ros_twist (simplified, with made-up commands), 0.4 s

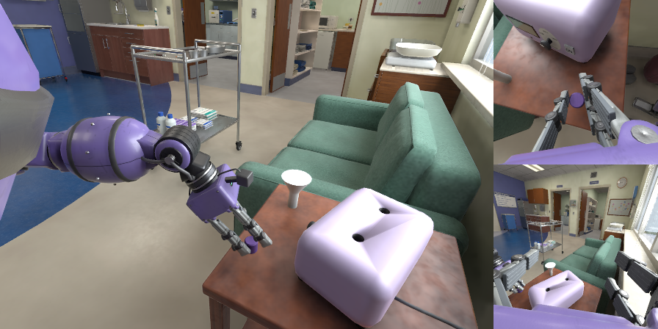R 534 -253 422, 71 70 -7, 69 -71 -15, 128. L 484 149 72, 36 -46 -81, -78 -62 0, 27. Camera 164 -116 486, 64 58 -49, 68 -73 3

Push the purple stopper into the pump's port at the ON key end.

right_twist: {linear: {x: 0.000, y: 0.000, z: 0.000}, angular: {x: 0.00, y: 0.00, z: 0.00}}
right_gripper: {position: 0.128}
left_twist: {linear: {x: 0.066, y: -0.086, z: 0.194}, angular: {x: 0.00, y: -0.01, z: 0.04}}
left_gripper: {position: 0.000}
